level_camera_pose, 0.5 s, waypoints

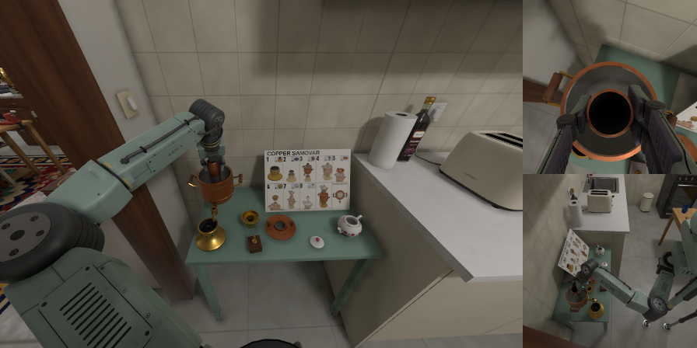R -184 353 567, -17 88 44, 92 -1 38, 43. Base. Camera 646, 0 57 82, 100 0 0
R454588392483588544592499538043 B500500500

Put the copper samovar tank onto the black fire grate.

R447589366483589543592499540027
